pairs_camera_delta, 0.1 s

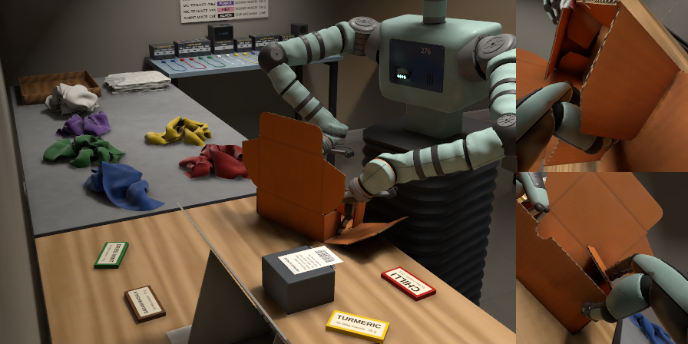R 125 19 1641, -35 93 -10, -54 -29 -79, 58, tips 16 22 105, 14 92 103, 2 91 104. L 188 142 1456, -25 96 14, 75 28 -60, 0, tips 14 -22 104, 17 -32 101, 4 -33 102. Base. Camera 686, -2 -93 -37

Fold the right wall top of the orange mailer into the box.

R: position x=+4 y=+15 z=+2 rotation rx=+2.7 ry=-4.0 rz=-3.5 grip=-13 thumb thumb_x=+0 thumb_y=+2 thumb_z=-1 index index_x=+3 index_y=-1 index_z=+1 middle middle_x=+1 middle_y=-1 middle_z=+0 | L: position x=-1 y=+0 z=+2 rotation rx=+0.5 ry=-0.1 rz=+0.2 thumb thumb_x=+9 thumb_y=-29 thumb_z=-12 index index_x=-2 index_y=+10 index_z=-6 middle middle_x=+1 middle_y=+8 middle_z=-6 | base forward=+0 left=+0 turn_left=+0.0
